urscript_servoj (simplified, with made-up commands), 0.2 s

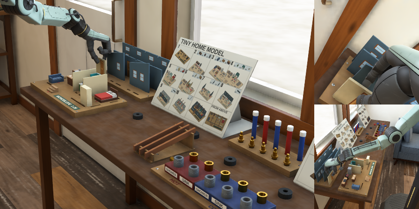R joints -89 39 38 -33 -39 48, 148 751 83, 8 13 -99, 49 86 15, 7, tips 19 37 149, 21 74 150, 7 53 89, -13 48 79. Torso joints 785. Base. Camera 1340 -1194 721, -39 85 -36, 91 42 2
servoj([-1.5586, 0.6751, 0.6565, -0.5819, -0.6849, 0.8360])
rq_move(239)
set_thumb([0.019, 0.037, 0.149])
set_index([0.021, 0.074, 0.150])
set_middle([0.007, 0.053, 0.089])
set_ring([-0.013, 0.048, 0.079])
set_torso([0.785])
set_base([0.000, 0.000, 0.0000])

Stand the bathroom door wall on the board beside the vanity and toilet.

servoj([-1.5587, 0.6815, 0.6342, -0.5944, -0.6703, 0.8522])
rq_move(240)
set_thumb([0.020, 0.038, 0.149])
set_index([0.020, 0.075, 0.150])
set_middle([0.008, 0.052, 0.089])
